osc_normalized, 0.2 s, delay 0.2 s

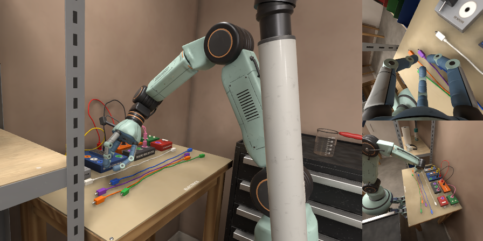R 430 120 73, -5 65 -76, 7 -75 -65, 22, tips 0 -19 147, 17 9 147, -17 10 146. Base. Camera -112 595 356, 53 -83 -19, -83 -55 8

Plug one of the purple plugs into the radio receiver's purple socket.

[-0.010, 0.014, -0.041, 0.016, 0.009, -0.013, 0.69, 0.000, 0.000, 0.000, 0.000, 0.000, 0.000, 0.000, 0.000, 0.000, 0.000, 0.000, 0.000]
